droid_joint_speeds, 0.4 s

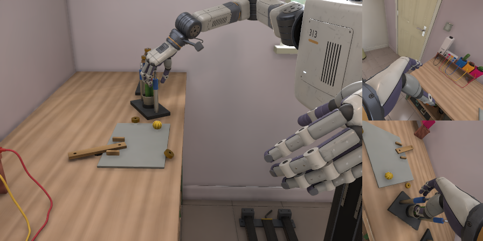R joints 68 100 -76 122 68 -44 8, 451 -460 136, 13 -25 -96, 94 34 4, 39, tips 15 19 125, 24 74 126, 7 74 125, -10 41 65, -21 39 59. L joints 12 50 40 138 65 -98 81, 431 367 325, 53 -58 -62, -73 -68 1, 96, tips 15 12 123, 21 -106 124, 4 -106 125, -13 -107 122, -28 -104 102. Torso joints 669. Base. Camera 650 683 513, -22 -88 -42, -97 25 0

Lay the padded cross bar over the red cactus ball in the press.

[0.10, 0.02, 0.24, 0.00, 0.28, -0.27, -0.16, 0.59, 0.000, 0.000, 0.000, 0.000, 0.000, 0.000, 0.000, 0.000, 0.000, 0.000, 0.000, 0.003, 0.000, 0.000, 0.000, 0.00, 0.00, 0.00, 0.00, 0.00, 0.00, 0.00, 0.00, 0.000, 0.000, 0.000, 0.000, 0.000, 0.000, 0.000, 0.000, 0.000, 0.000, 0.000, 0.000, 0.000, 0.000, 0.000, 0.000, 0.000, 0.000, 0.000]
